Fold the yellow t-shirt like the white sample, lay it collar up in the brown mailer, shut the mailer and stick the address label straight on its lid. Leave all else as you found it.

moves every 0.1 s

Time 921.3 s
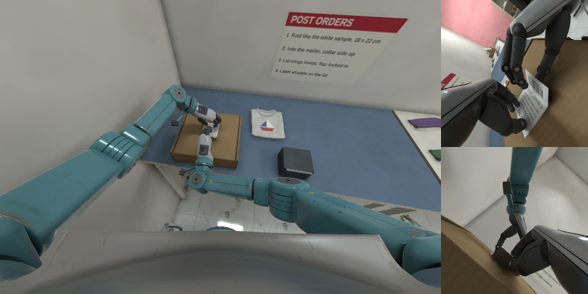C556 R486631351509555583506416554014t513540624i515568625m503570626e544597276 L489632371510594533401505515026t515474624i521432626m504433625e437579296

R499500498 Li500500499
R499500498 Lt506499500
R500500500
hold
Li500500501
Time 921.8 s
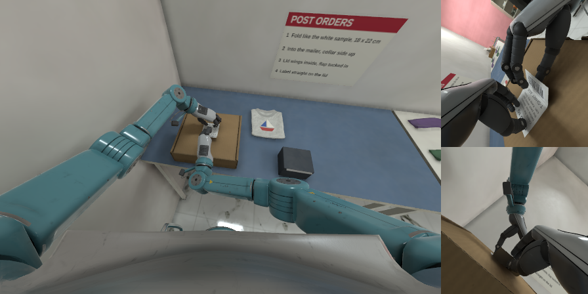C556 R486631351509555583506416554014t513540624i515568625m503570626e544597275 L489632371510594533401505515026t515474624i521433625m504433625e437579296

hold
hold
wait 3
R500500500
R500500499
hold
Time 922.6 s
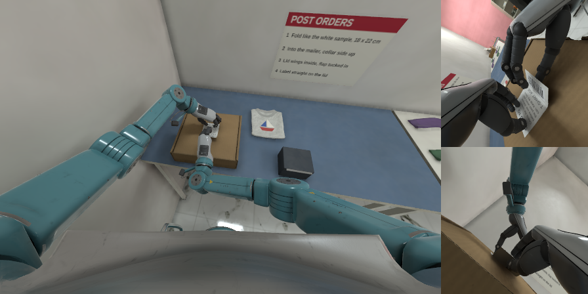C556 R486631351509555583507416554014t513540624i515568625m503570626e544597275 L489632371510594533401505515026t515474624i521433626m504433625e437579296

R499500499
R499500498
Lt506500501
R500501499m500501500
Ri503503501m501501500
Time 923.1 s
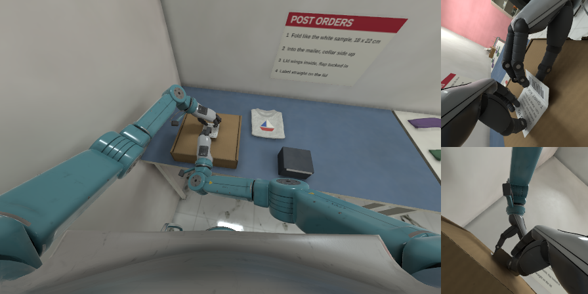C556 R486631350509555583507416554013t513541623i515568625m503570626e544597275 L489632371510594533401505515026t515474625i521433626m504433625e437579297

R500501499i503504500m501502499
Ri503504500
R500501499i503502500
Ri503501500
R500501499
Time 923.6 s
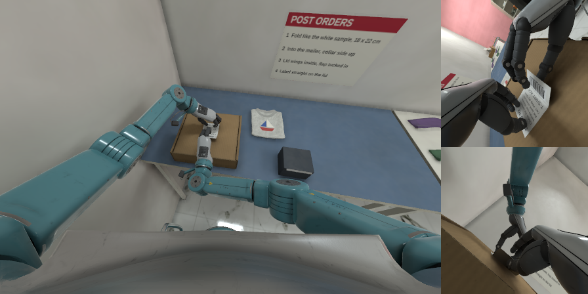C556 R486631349509555583506416554016t513541623i520572625m504572625e544597275 L489632371510594533401505515026t515474625i521433626m504433625e437579296

Lt505500500
R500500499
R500500499
hold
R499500499 Lt505500500
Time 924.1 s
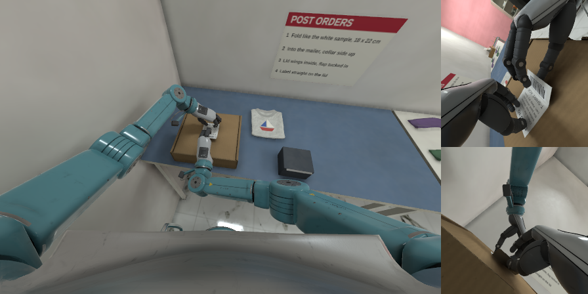C556 R486631349509555583507416554016t513541623i521572625m504572625e544598275 L489632371510594533401505515026t515474625i521433626m504433625e437579296

R499500499
R499500499
R500501499
R500501499
R500500499
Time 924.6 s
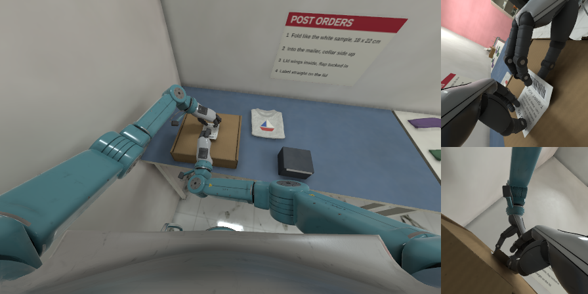C556 R485631348509555583507416554016t513541623i521572625m504572625e544598274 L489632371510594533401505515026t515474624i521433626m504433625e437579296

R500500499
R500500499 Li500500499
hold
R499500499
hold
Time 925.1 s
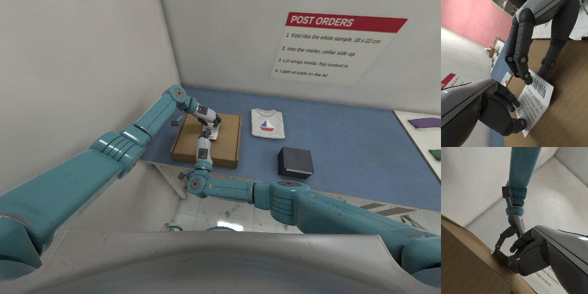C556 R485631347509555583506416554016t513541623i521572625m504572625e545598274 L489632371510594533401505515026t515474624i521433625m504433625e437579296

Li500500501
hold
hold
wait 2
R500500499
hold
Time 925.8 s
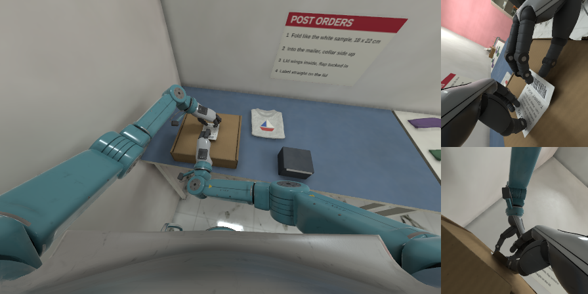C556 R485631347509555583507416554016t513541623i521572625m504572625e544598274 L489632371510594533401505515026t515474624i521433626m504433625e437579296

R500501498
R500501498
R500501498
R499500498
R499500497
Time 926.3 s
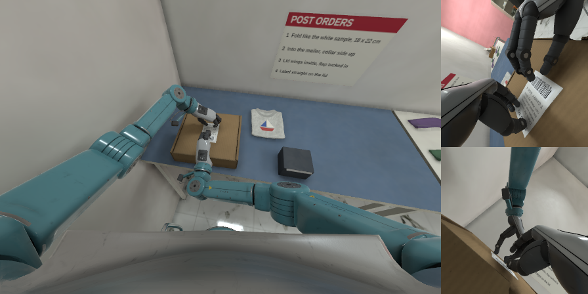C556 R485631346509555583507416554016t513541623i521572625m504572625e545599274 L489632371510594533401505515026t515474624i521433626m504433625e437579296

R499500496 Li500500499
R499500495
R499500495
R499500496
R500500497 Li500500501
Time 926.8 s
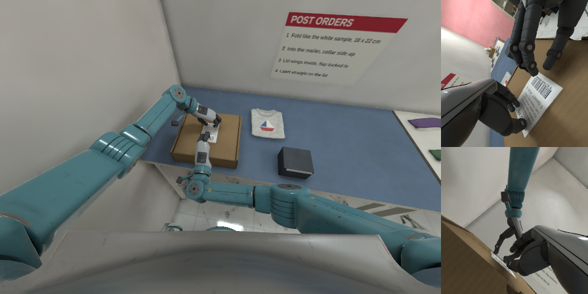C556 R485631343509555583506416554016t513541623i521572625m504572625e545599273 L489632371510594533401505515026t515474624i521433625m504433625e437579296

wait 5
L499507498
L499508498
L499509498
hold
L499508498
hold
hold
Li500499499
hold
L499507498
Lt505500501
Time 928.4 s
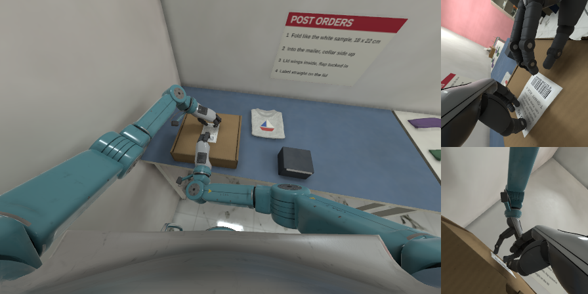C556 R485630343509555583507416554016t513541623i521572625m504572625e545599273 L489632371510594533401505515026t515473624i521432625m504433625e437579296

L500507498i500501501
hold
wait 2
L498503488496500501500
L496500478493500503500
L496497475493500504500
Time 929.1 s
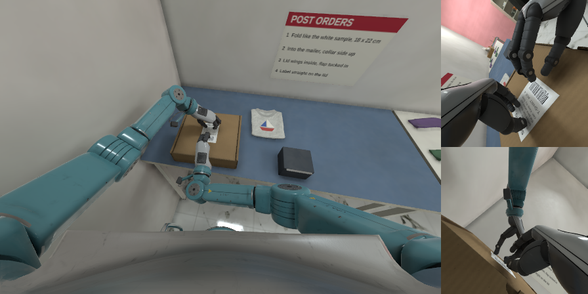C556 R485631343509555583507416555016t513541623i521572625m504572625e545599272 L488632366507595529401503515025t517473625i521433626m504433625e434581294

L497496478493500504500t502501500
L498497481t497500499
R500500500 L498499483498500501500t496500499
L497500485
L498500487t498500500
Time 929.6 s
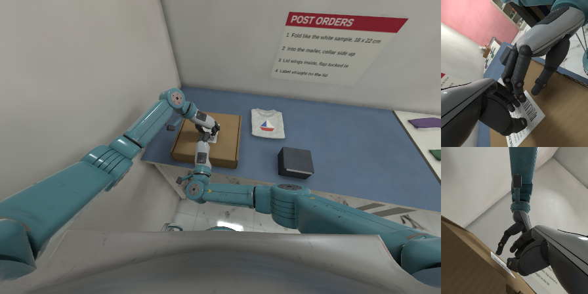C556 R485630343509555583506416554016t513541623i521572625m504572625e545599272 L486631356503597523401500515025t516473624i521433626m504433625e428586290

L499501490
L499501492
L499501494
L499502496
L499503497
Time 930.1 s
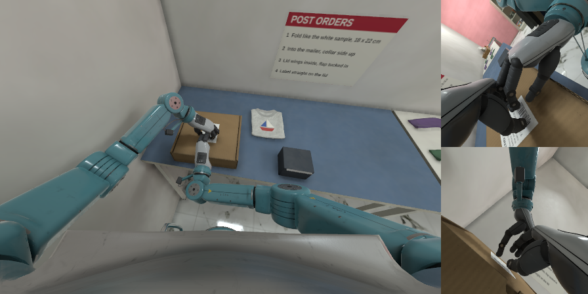C556 R485630343509555583506416554016t513541623i521572625m504572625e545599272 L486631352504597523401500515026t515474624i521433626m504433625e426588287

L500503498
L500503499
hold
hold
hold
L500502499
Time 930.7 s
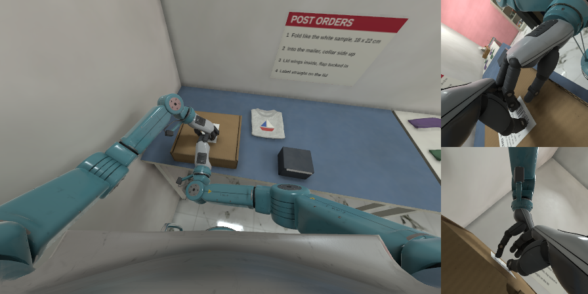C556 R485631342509555583507416554016t513541623i521572625m504571625e545599272 L486632352504597522401500514026t515474624i521433626m504433625e426588287

L500505500
L500506500
hold
Rm500503501 L499505499i500499500
hold
L499506500i500498500
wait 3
L499506499
Li500497501
hold
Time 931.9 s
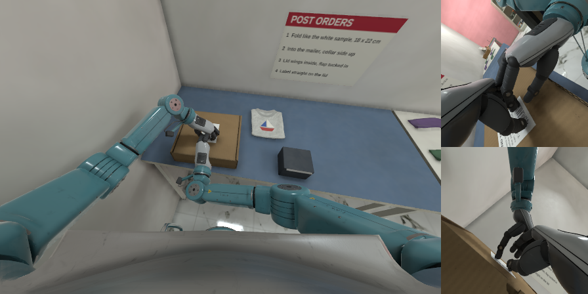C556 R485631343509555583507416554015t513541623i521572625m504569625e545599272 L486633352504597522401501515025t515473624i521434625m504433625e426589287

hold
R498499493499500500500
R496499486
R496500482 Li500496501
R498501483
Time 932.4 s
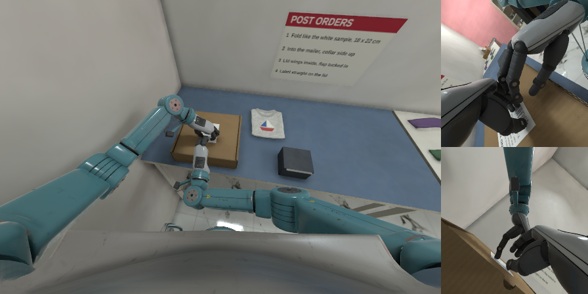C556 R483630337509555583507417555016t513541623i521572625m504572626e545601271 L486633352505597523401501515025t515473624i521434625m504433625e426589287

R500500487 Li501496501
R502499490 L499506500
R506498492497500500500e510505494 Li501495501
R509496494494500500500e516507494
R513493494493500501500 L499506500
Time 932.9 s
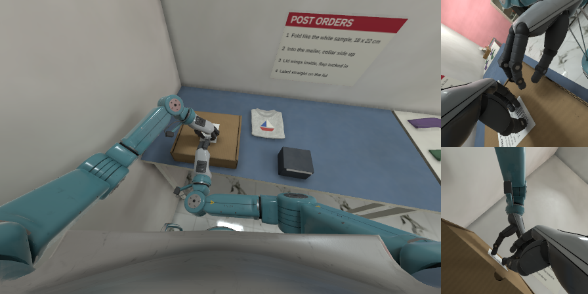C556 R486629332509560580507420559016t513541623i521572625m504572626e550603268 L486632352505597523401501515025t515474624i521433625m504433625e426589287

R517492493493500501500 Li501495502
R521490492493500501500
R524488492493499500500
R527487492493499500500
R527488492494500500500
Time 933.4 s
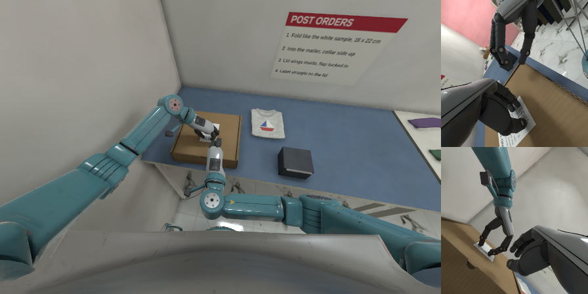C556 R498623327507570571507428569016t513541623i521572625m504572626e565605267 L486632352505597523401501515025t515473624i521434626m504433625e425589287

R518492495
Re506498502 Li501494501
hold
R499501501499500500500
Li500494501
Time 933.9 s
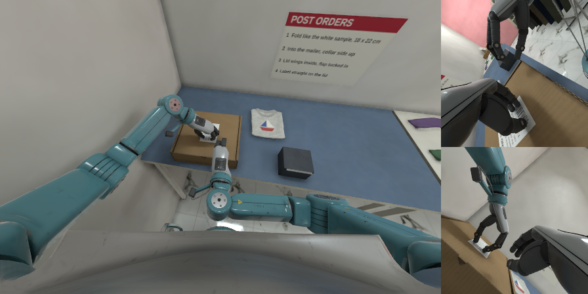C556 R501622326507571570507430571016t513541623i521572625m504572626e569604267 L486632352505597523401501515025t515473624i521433625m504433625e426589287

hold
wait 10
L500498501500500500500
L500495501500500501500
L501493502
L501494502i500503499
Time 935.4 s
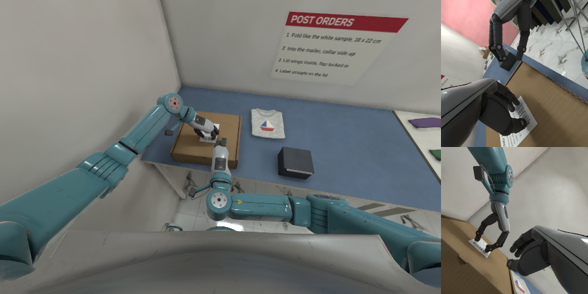C556 R501622326507571570507430571016t513541623i521572625m504572626e569604267 L486631352504597523401501515028t515473624i521427626m504433625e425588287

L501496505i500505499
L501499509
L502500512
L502500514
L502500513
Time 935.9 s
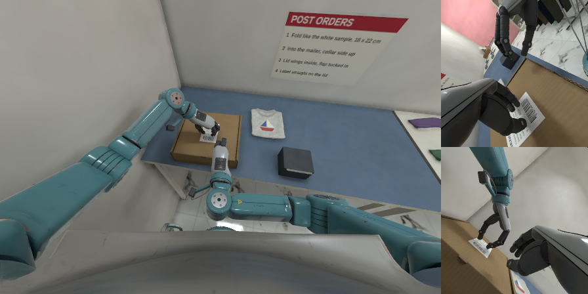C556 R501622326507571570507430571016t513541623i521572625m504572626e569604267 L487630357504597523401501515026t515474624i521432626m504433625e429585291

L501500511
L501501508
L501502506
L501503503
L500504502
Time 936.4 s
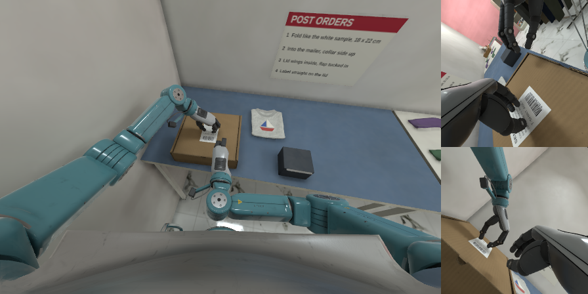C556 R501622326507571570507430571016t513541623i521572625m504572626e569604267 L487630361504597523401501515026t515474624i521432626m504433625e432583293

L500503501
hold
hold
hold
L500502500
L500505500
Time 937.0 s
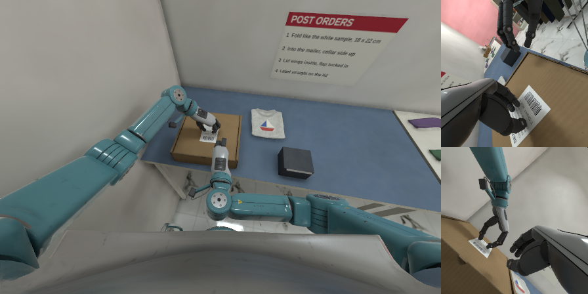C556 R501622326507571570507430571016t513541623i521572625m504572626e569604267 L487631361504597523401500515026t515474624i521432626m504433625e432583293

L500507500
L499507500
L499508500500500500500
hold
hold
L498507500
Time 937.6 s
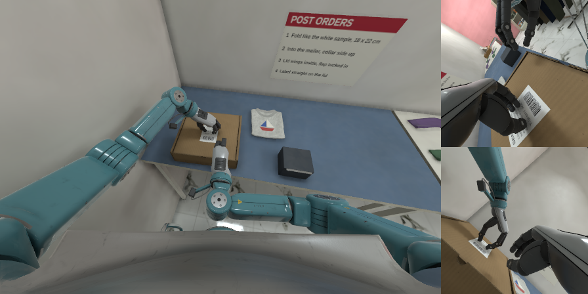C556 R501622326507571570507430571016t513541623i521572625m504572626e569604267 L488632362505597523401502515025t515474624i521434625m504433625e433583293

Li500498501
hold
hold
Li500497501
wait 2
R507497500t502482501i500498500m500498500 L498499500t500506500i500490501m500494500
R513494499499500500500t502477501i500504500m500504500 L498492500t500514499i500483500m500489500
R516493498498500501500t502474501i500509500m500509500 L499485499t500517500i500478499m500484500
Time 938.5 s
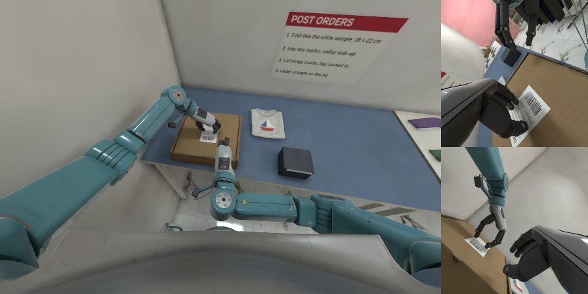C556 R504620325507572569507431572034t515525624i521573625m504573626e572604266 L487630361504597523401501515043t515482624i521422626m504425625e432583293

R516492498498500501500t501478500i500515500m500515500 L499482498t500518500i500483499m500483500
R516493498498501500500t500480500i500517500m500517500 L499483498t500517500i500486500m500482500
R516494499497501500500t500481500i500518500m500518500 L499485499500499500500t500517500i500488500m500482500
R516494499t500483500i500517500m500518500 L499487498500494499500t500517499i500486499m500482500
R516494499498500500500t500485498m500515499e516495502 L498488496499489499500
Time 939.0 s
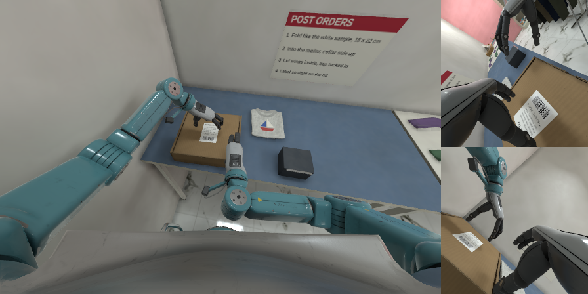C556 R513617324507575566508434575091t515495625i521600626m504600626e580603265 L487622360504597523400501509096t515509624i521397625m504398626e429582293

R515494498498500500500i500508498e515494502 L498489495499487498500
R514494499498500500500i500504499 L497490494499486498500
R514494499498500500500 L496491493499486498500
R515495499498500500500 L495491492499486499500
R515496499498500500500 L495491491499486498500
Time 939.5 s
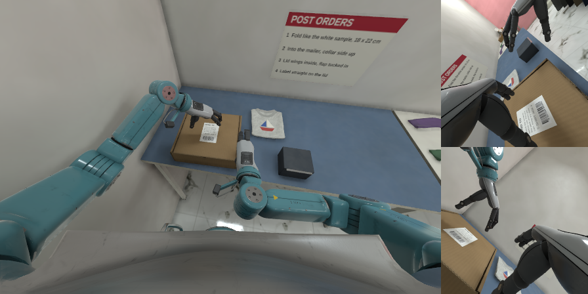C556 R521614324506578563508437577096t515488623i521606624m504606625e588600265 L485617356500597522401504484096t515512623i521394624m504394625e423587288

R514496499498500500500 L495492491499487498500
R514496499498500500500 L494493490498487498500
R514496499498501500500 L493493490498486499500
R514497499498501500500 L493493490499486499500
R514497499498501500500 L493493490499486498500
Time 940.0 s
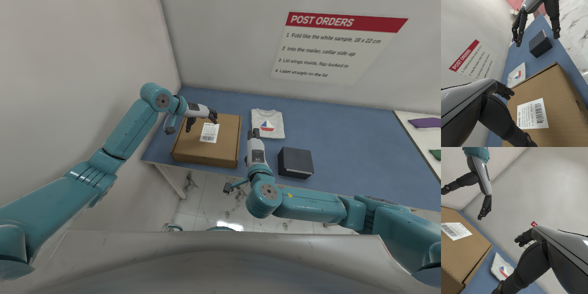C556 R528612323507580560509440579096t515488623i521606624m504606625e594597264 L481613351498598520409507460096t515512623i521394624m504394625e418591282

R514497500498501500500e513492500 L493494490499486498500
R514497500498501501500e513492500 L493494490499486499500
R514496500498500501500 L493494490500486499500
R513497499498500500500 L492494491500486498500
R513497499 L491495491500486498500
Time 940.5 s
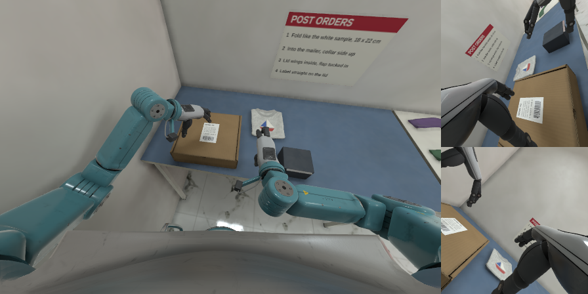C556 R535610322506582557510443581096t515488623i521606624m504606625e601594263 L477609346497598519423509437096t515512623i521394624m504394625e416594276

R514497500498501500500 L490496491500486498500
R514497500 L490495491501485498500
R513498500498501500500 L489495490501485498500
R513498500498501500500 L488496490500486498500
R512497500498500500500 L487496491500486498500
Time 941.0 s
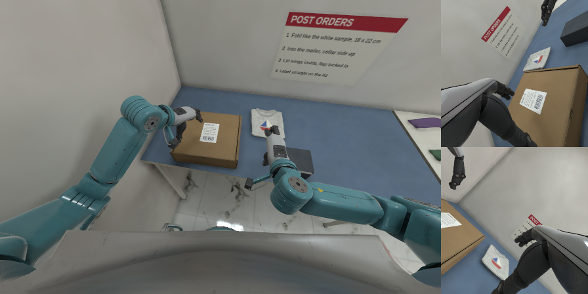C556 R542609322507584554511446583096t515488623i521606624m504606625e607590261 L471607341496598518442513419096t515512623i521394624m504394625e414598270

R513498500498500500500 L487496491501485498500
R513498501498501500500 L487496490501485498500
R512499500498501501500e511489499 L486496490501486498500
R512499500 L485497490500486498500
R512499501498500500500 L484498490500485499500
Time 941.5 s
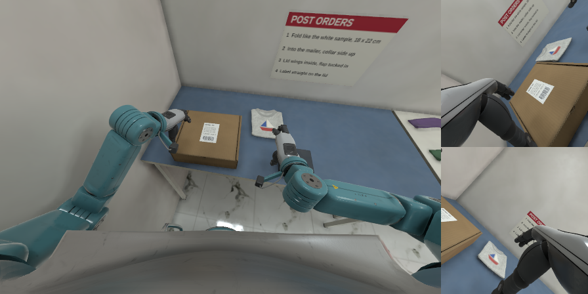C556 R549608322507586551512448585096t515488623i521606624m504606625e614585259 L463605336495598519466516407096t515512623i521394624m504394625e414601263

R512499501 L485498491500486499500
R508499500499501500500 L491498495500491499500
L497500498
hold
hold
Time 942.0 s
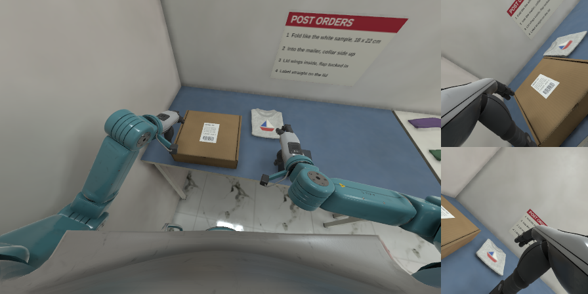C556 R551608322507586550512450585096t515488623i521606624m504606625e616582258 L460605334494598518477516404096t515512623i521394624m504394625e414603260

hold
hold
hold
hold
hold
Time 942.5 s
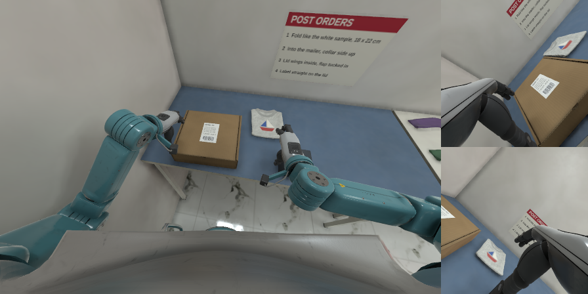C556 R551608322507586550512450585096t515488623i521606624m504606625e616582258 L460605334494598518477516404096t515512623i521394624m504394625e414603261

hold
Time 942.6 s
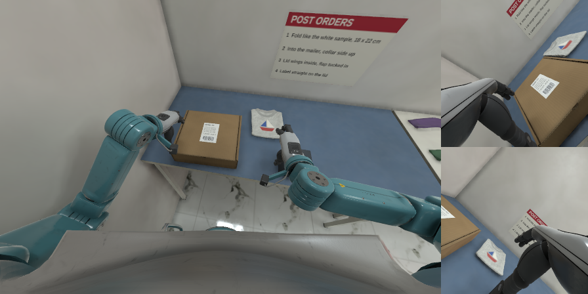C556 R551608322507586550512450585096t515488623i521606624m504606625e616582258 L460605334494598518477516404096t515512623i521394624m504394625e414603261

hold
hold
hold
hold
hold
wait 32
done
